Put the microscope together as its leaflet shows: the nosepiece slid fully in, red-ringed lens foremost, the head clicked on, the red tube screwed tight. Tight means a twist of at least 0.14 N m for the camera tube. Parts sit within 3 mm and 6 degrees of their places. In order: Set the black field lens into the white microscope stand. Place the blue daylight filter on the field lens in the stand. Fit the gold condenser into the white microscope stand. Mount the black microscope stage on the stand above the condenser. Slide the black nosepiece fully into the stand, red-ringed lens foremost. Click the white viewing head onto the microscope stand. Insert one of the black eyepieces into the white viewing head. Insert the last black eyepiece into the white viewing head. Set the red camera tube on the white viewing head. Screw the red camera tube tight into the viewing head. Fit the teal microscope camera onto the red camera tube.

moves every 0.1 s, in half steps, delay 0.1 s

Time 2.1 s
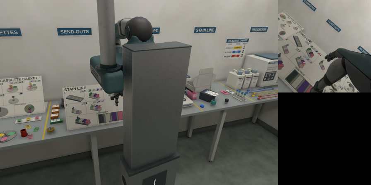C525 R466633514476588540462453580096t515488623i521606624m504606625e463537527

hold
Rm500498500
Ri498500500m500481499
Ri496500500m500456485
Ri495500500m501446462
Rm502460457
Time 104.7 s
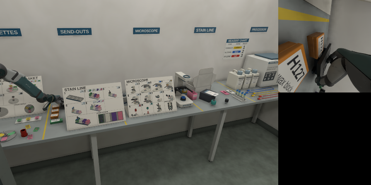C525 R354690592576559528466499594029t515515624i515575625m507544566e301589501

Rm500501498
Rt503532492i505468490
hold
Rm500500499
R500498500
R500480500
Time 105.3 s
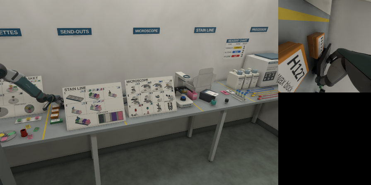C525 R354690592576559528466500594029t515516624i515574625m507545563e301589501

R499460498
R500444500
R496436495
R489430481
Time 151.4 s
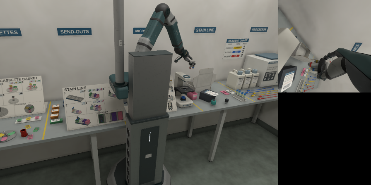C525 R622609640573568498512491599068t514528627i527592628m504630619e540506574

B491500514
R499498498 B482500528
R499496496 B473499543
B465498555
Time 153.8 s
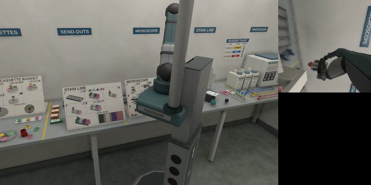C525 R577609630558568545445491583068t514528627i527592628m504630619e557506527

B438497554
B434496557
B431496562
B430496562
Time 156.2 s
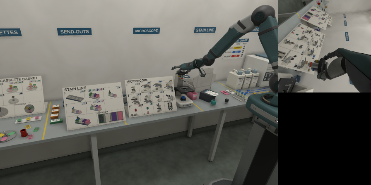C525 R589609576504568573401491514068t514528627i527592628m504630619e653506493

hold
hold
hold
hold
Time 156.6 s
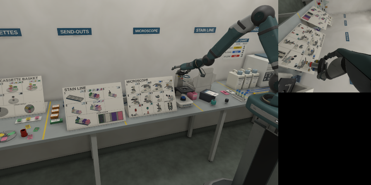C525 R588609576504568573401491514068t514528627i527592628m504630619e652506492

hold
hold
hold
R513512506500502500500
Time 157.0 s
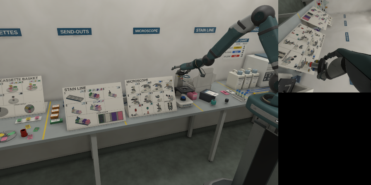C525 R588609576504568573401491513068t514528627i527592628m504630619e652506492

R526528514500506500500
R542546521501510502500
R551558528501512502500
R559566531500512500500
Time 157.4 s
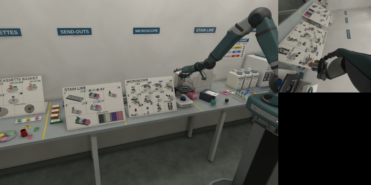C525 R597620581508568573403490521068t514528627i527592628m504630619e651510499

R563570532500514500500
R565572531501514502500
R565572531501514502500
R564570529500514500500
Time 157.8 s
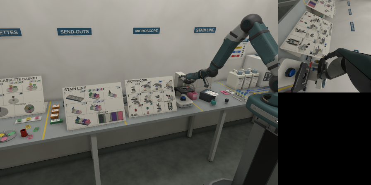C525 R611636587516568572405489531068t514528627i527592628m504630619e650518510

R557564528500512500500
R532542535502508499500
R508520544502506499500
R492506548
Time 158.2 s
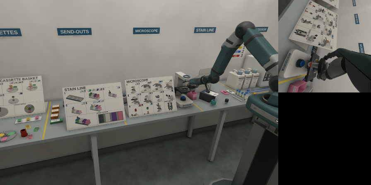C525 R617644596520568571407489536068t514528627i527592628m504630619e650527519

R488500547500502500500
R487496539
R489498528
R493498515
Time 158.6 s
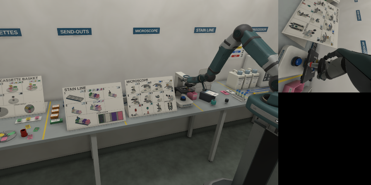C525 R615644603521568571408490537068t514528627i527592628m504630619e650530522

hold
hold
hold
hold
hold
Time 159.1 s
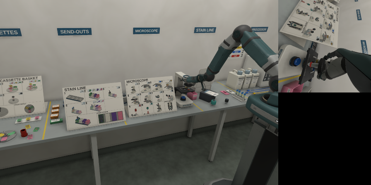C525 R614644604521568571408490537068t514528627i527592628m504630619e650530522

hold
R498498501
R498496505
R496496508
R497496510
R496496508
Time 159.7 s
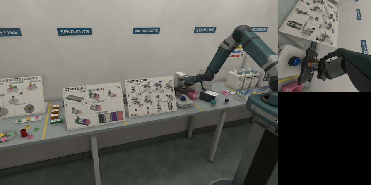C525 R614643605521568571408490537068t514528627i527592628m504630619e650531522

R496496508
R496498508
R497498510
R497498510
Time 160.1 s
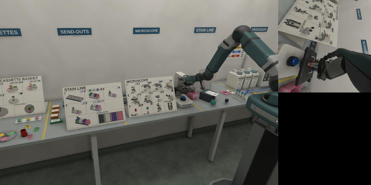C525 R613643607521568571408490537068t514528627i527592628m504630619e649531522

R497498510501500502500
R496498508
R496498508500500500500
R496498508
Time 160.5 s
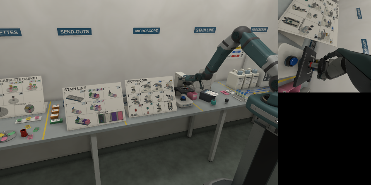C525 R612643609521568571408489537068t514528627i527592628m504630619e649532523

R497498510
R495498510
R495498508
R496498508
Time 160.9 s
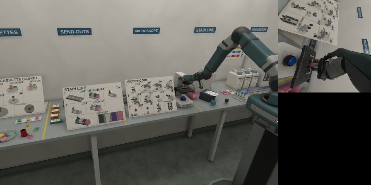C525 R611643612521568571408490537069t514528627i527592628m504630619e649533524

R496498508
R496498506
R499498503
hold
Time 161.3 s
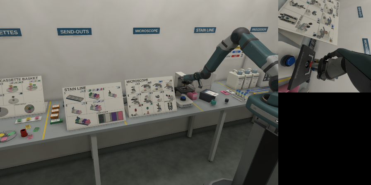C525 R611643613521568571408490537069t514528627i527592628m504630619e649534524

hold
Rt501496498i499495501
hold
hold
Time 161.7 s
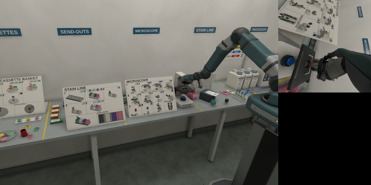C525 R611643613521567571408490537072t514524626i527591628m504630619e649534524

Ri498495501
Rt501499499i498495501
hold
Rt501499498i498496500
hold
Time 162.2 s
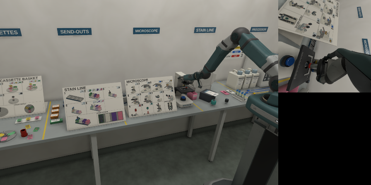C525 R610643613521567571408490537074t515521624i526590628m504630619e649534524

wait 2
Ri501494501
Ri502494501
Ri502494501
R500504496501498497500
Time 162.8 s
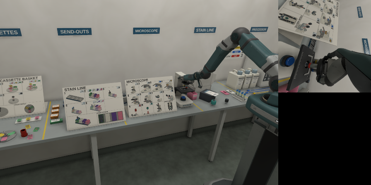C525 R611643613521567571408489537074t515521623i527590628m504630619e649534524

R499504492500496494500
R496504491502494493500i498495501
R495502491502494493500i496497501
R496504489502494493500i495500500
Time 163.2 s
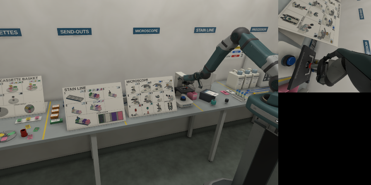C525 R610643612521566572406493534074t515520623i527587629m504630619e648534524

R496504491502494493500i496504499
R496504491502494493500i499510498
R495504491502494493500i503510498
R493504492502494495500
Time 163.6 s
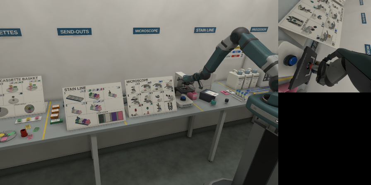C525 R609644610522564574405497530076t515520623i523591628m504630619e648534523

R490504491504494494500i503502500
R488504492505494496500
R492502495504496499500
Ri501500500
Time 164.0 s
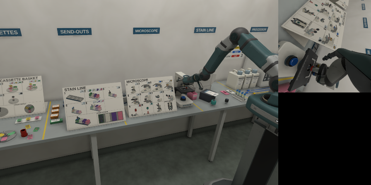C525 R607645608521561577404500526079t515518624i526594628m504630619e646534523

Ri500499500
Ri500499500
R495502498502498499500
R492504496504498499500i500498501
R490504495506496500500i500497501
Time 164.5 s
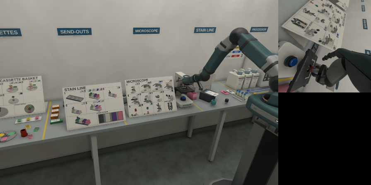C525 R607645608520560578403500525079t515518624i527593628m504630619e646535523

R490502495506496500500i500499500
R492502496i501503500
Ri501503500
Ri500501500
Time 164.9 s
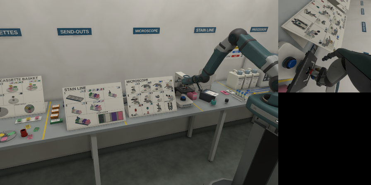C525 R605645607519557580403499523079t516518623i527593628m504630619e645535523

Ri500501500
Ri499500500
Ri500501500
hold
R496500506i501500500
R495500510
R494500513
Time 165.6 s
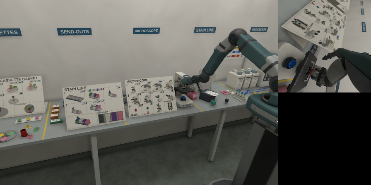C525 R605645607519557580403499523080t516518624i528594628m504630619e645536523

R494500513i499500500
R492500514
R492500512
R493500511
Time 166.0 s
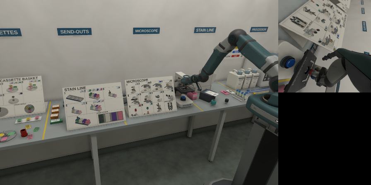C525 R604645610519557580403499524079t516518623i527594628m504630619e645537524

R493500511
R493500511500500500500
R495500510
R495500510
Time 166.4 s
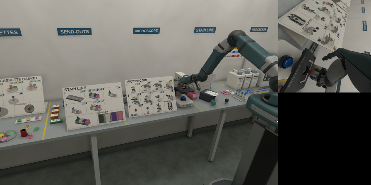C525 R603645612519557580403499524079t516519623i527594628m504630619e645538524

R495500510
hold
hold
hold
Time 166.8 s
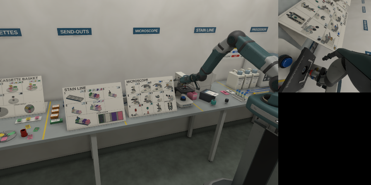C525 R603645613520557579403500524079t517518623i527594628m504630619e645538525

hold
hold
R501500487
R507500472500498500500
R511498460i500502500
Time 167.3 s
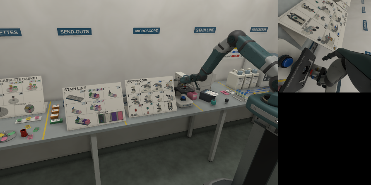C525 R604645611519557580403500524077t516520623i527594628m504630619e645537524

R515494456i498507498
R522488451497500499500i496507498
R528482449496502500500i496506498
R530480450494502502500i497503499
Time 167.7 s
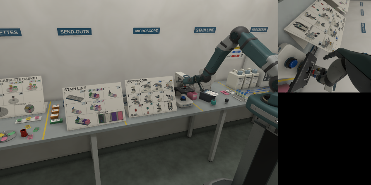C525 R609642599519559578403500524080t516521623i523601626m504630619e646530520

R527478453494502502500
R523484464496502500500
R515490477i499500500
R509494490498502501500
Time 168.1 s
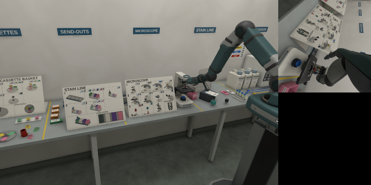C525 R613639592519561577403500524080t515521623i522602625m504630619e649524516

hold
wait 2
Rt500499500
Rt500492502i501501500m501496502
Rt500480502i502502499m502488504
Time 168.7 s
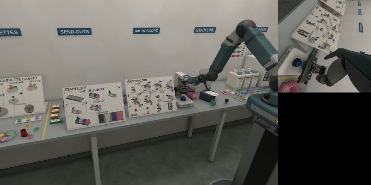C525 R613639592520562576403500525084t515516625i522603625m504628620e649523515

Rt500472500i502503499m502481505
Rt500475498i502502499m502482504
Rm501488502
hold
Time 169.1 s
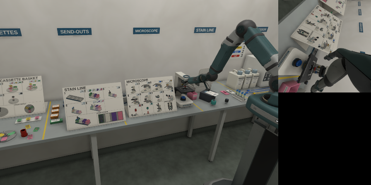C525 R613639592520562576403500525096t515489623i523602626m506608625e649523515

hold
hold
R486492490500496500500t500512501i500491499m500488500
R471482479499492498500
R455472466497490499500t500508501i500493499m500489500
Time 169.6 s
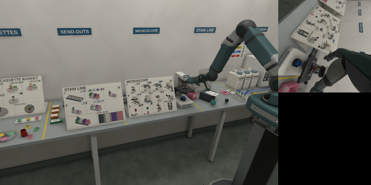C525 R611638591518561577403500523088t515494624i523596626m506599625e649522513

R443466457498488501500t500502500i500502500m500499500
R435462452498484501500t500508501i500497501m500496500
R430460449497484499500t500501500i500499500m500499500
R430460445497482499500t500508501i500495500m500495500
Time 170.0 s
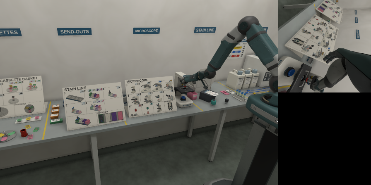C525 R597629580510563577401501512074t515503625i523591626m506592625e646516505

R431462442497482499500t500499500i500501500m500501500
R438466448498484501500m500501500
R447472456498488501500t500497499
R462480467498490501500
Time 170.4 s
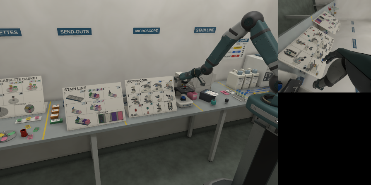C525 R585623571502563577400501502075t515503625i523592626m506592625e645511497

R476486477500494500500
R487492488500496500500
hold
hold
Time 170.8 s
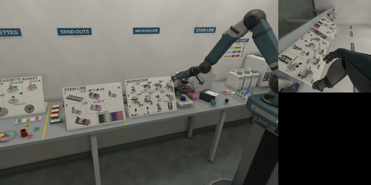C525 R580620567499564577400502498076t515502624i523592626m506592625e645510495

hold
B501500500
B504500499
B508500499
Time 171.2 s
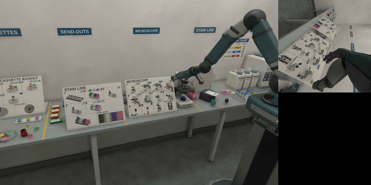C525 R580620567499564577400501498076t515502624i523592626m506592625e644510494

B513500498
B518500498
R499500498 B522500497
B526500496
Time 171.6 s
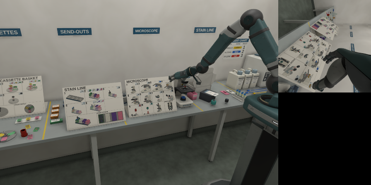C525 R574620565499564577400501498076t515502624i523592626m506592625e638510492

B531500495
B535500495
B539500495
B542500495
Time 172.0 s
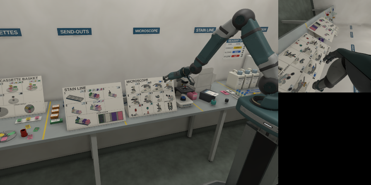C525 R561620561500564577400501499076t515502624i523592626m506592625e624510488

B546500494
B549500494
B553499493
B556499493
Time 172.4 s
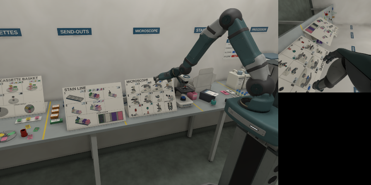C525 R543620557502564577400501501076t515502624i523592626m506592625e605510483

B559499494
B562500495
B565500493
B567499492
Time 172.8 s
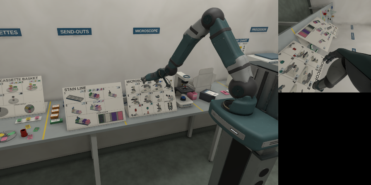C525 R517620551504564577400501504076t515502624i523592626m506592625e580510476

B569499491
B570499493
B572500493
B574499492
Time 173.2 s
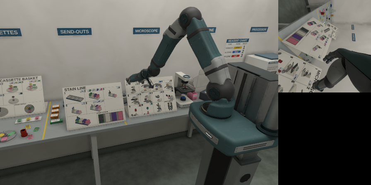C525 R493620546505564577400501506076t515502624i523592626m506592625e552510469

B575499491
B575499491
B576500493
B577499492
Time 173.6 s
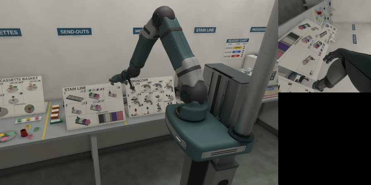C525 R465620541507564577400501508076t515502624i523592626m506592625e521510463

B577499491
B575499491
B575500492
B575499492
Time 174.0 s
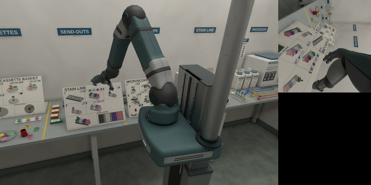C525 R436620537509564576401501511076t515502624i523592626m506592625e490510457

B574499491
B572499492
B571500493
B569500493
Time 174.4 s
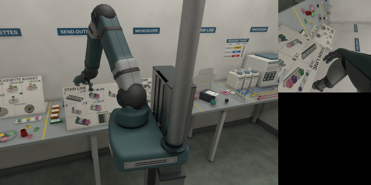C525 R404620533511564576401501514076t515502624i523592626m506592625e460510452

B566499492
B564499491
B562500493
B560500495
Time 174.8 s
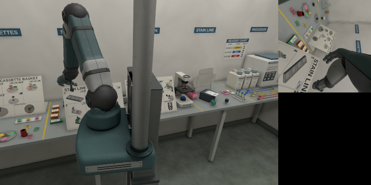C525 R380620530513564576401501516076t515502624i523592626m506592625e433510448

B556500493
B553500493
B549500494
B546500494
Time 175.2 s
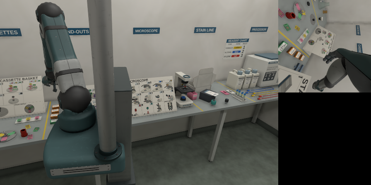C525 R360620529515564576402502518076t515502624i523592626m506592625e411510446

R500500500 B542500494
B539500495
B535500496
B531500496
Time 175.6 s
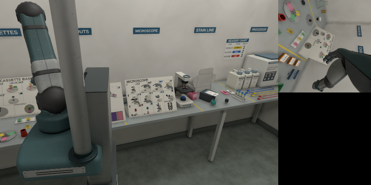C525 R347620528516564575402502519076t515502624i523592626m506592625e395510444

B526500496
B522500497
B518500498
B513500499
